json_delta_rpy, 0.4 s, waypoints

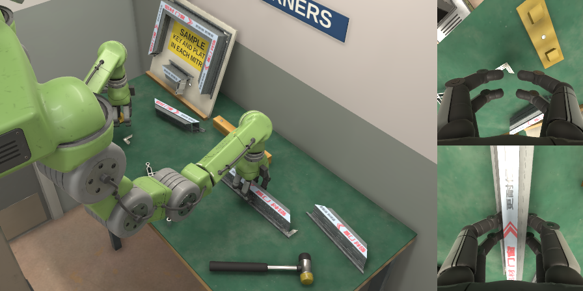R 579 -106 24, 0 0 -100, 100 2 0, 14, tips 19 -14 146, 18 16 146, -18 16 146, -18 -15 146. L 435 356 75, 0 0 -100, 56 83 0, 20, tips 18 18 130, 18 -18 130, -18 -18 131, -18 18 131. Base. Camera -118 -808 1119, 47 57 -68, 77 -63 0

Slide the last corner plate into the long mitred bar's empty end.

{"right": {"position": {"x": -0.8, "y": -0.1, "z": -1.8}, "grip": 0.00, "thumb": {"thumb_x": 0.1, "thumb_y": 25.8, "thumb_z": -13.0}, "index": {"index_x": 0.0, "index_y": -37.1, "index_z": -22.0}, "middle": {"middle_x": 0.0, "middle_y": -36.1, "middle_z": -21.0}, "ring": {"ring_x": 0.0, "ring_y": 35.9, "ring_z": -21.0}}, "left": {"position": {"x": -5.1, "y": 0.9, "z": -1.3}, "rotation": {"roll": -0.1, "pitch": 0.0, "yaw": -42.6}, "thumb": {"thumb_x": 0.0, "thumb_y": 0.3, "thumb_z": 0.8}, "index": {"index_x": 0.0, "index_y": -0.7, "index_z": -0.2}, "middle": {"middle_x": 0.0, "middle_y": 0.6, "middle_z": 0.1}, "ring": {"ring_x": 0.0, "ring_y": 0.2, "ring_z": 0.0}}, "base": {"forward": -0.2, "left": -0.1, "turn_left": 0.0}}
